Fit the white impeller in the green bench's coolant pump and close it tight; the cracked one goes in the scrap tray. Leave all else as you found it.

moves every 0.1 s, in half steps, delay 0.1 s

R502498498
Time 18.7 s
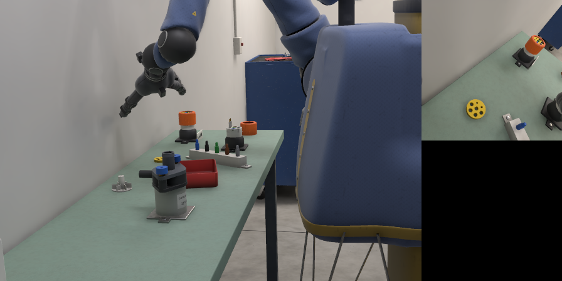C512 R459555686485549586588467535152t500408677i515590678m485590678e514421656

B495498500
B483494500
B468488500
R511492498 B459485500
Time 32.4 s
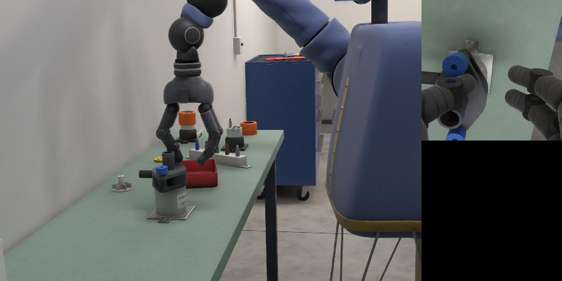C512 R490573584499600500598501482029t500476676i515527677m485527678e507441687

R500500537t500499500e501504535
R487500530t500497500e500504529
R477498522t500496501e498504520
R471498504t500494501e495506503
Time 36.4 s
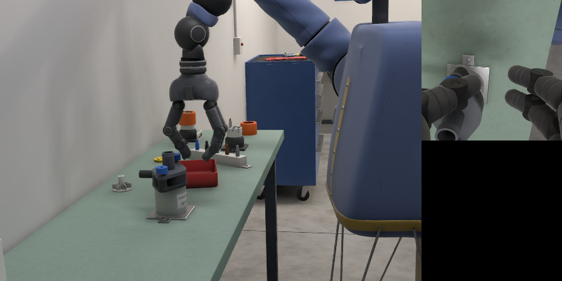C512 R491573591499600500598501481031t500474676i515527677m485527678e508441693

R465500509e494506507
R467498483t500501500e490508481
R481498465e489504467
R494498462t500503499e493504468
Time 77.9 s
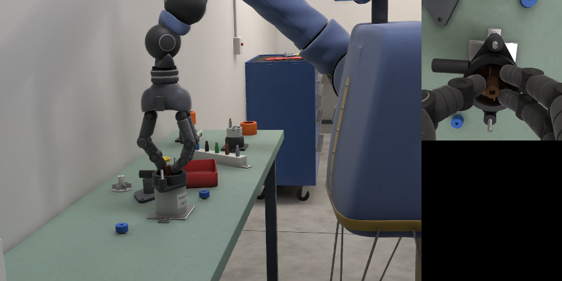C512 R477576578500600500598500479013t500483676i515518678m485518678e502446678

Rt500505500i500496500m500496500
Rt500499500m500501500
Rt500499500i500496501m500501500
Ri500496501
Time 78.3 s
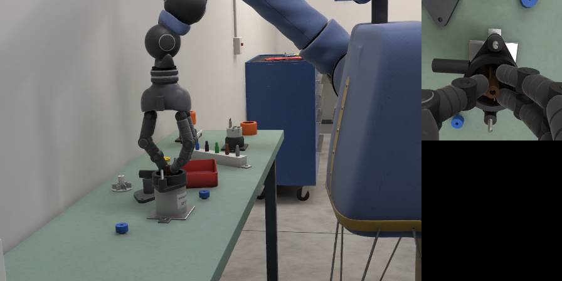C512 R476576578500600500598500479008t500484677i515514678m485517678e502446678

Ri500496500
Ri500494500
Rt500509497i500495498m500494498
Rt500517492i500489494m500487495
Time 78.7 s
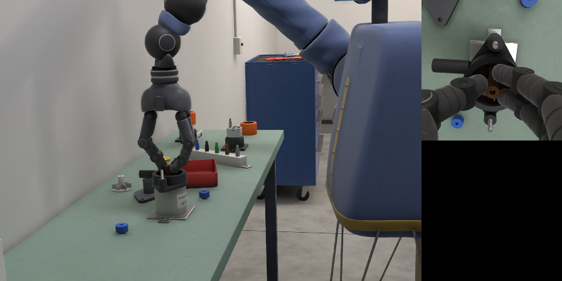C512 R476576578500600500598500479004t500485677i515508678m485517678e502446678

Rt500514494i500492496m500488496
R502494498t500511495i500496498
R504486499t500513494i500497499m500486495e508492502
R503476497t500515493i500495498m500485494e512488503
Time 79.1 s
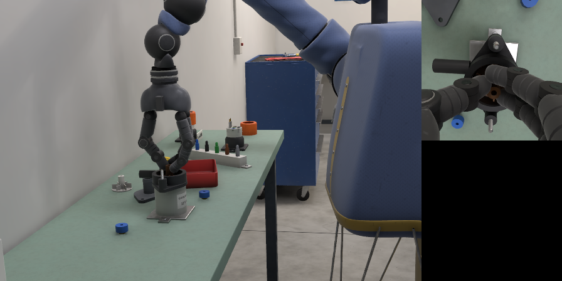C512 R476576578500600500598500479000t500488675i515502675m485516678e502446678

R502460498t500516492i500494497m500484493e517482506
R502452498t500516492i500494497m500483493e519480506
R502454498t500518491i500493496m500481492
R500464498t500520490i500491496m500479491
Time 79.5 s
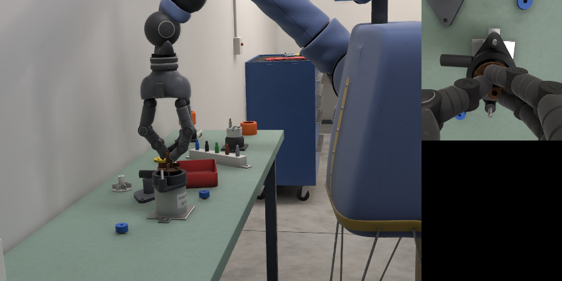C512 R477567578499600500598501479000t500489675i515501674m485517678e507441680

Rt500522489i500490495m500477490
Rt500521489
Ri500490495m500476490
hold
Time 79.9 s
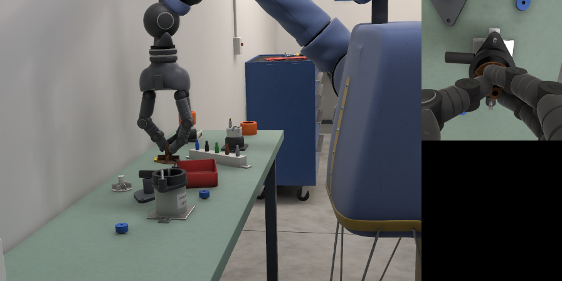C512 R476565578500600500598500479000t500490675i515500674m485517678e508441680

R504496499
R505492505497504503500
R507486516494508507500
R510482529489516512500
